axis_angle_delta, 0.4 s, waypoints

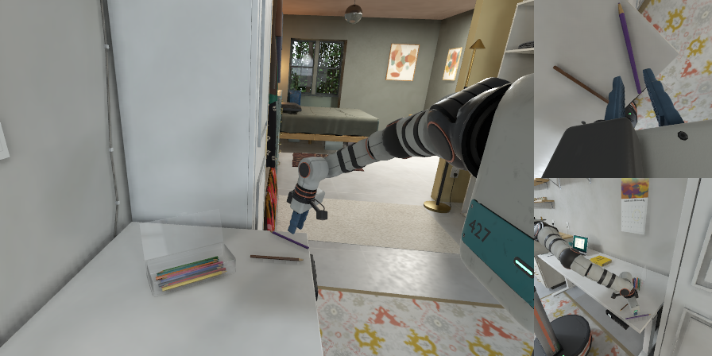R 274 -600 61, 19 -12 -97, -59 -81 -2, 31. Camera 324 250 515, 4 -94 -33, -100 -6 4

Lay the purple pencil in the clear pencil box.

position: 1.6 -2.2 -3.1; rotation: -0.69 -0.71 -0.11 8.1
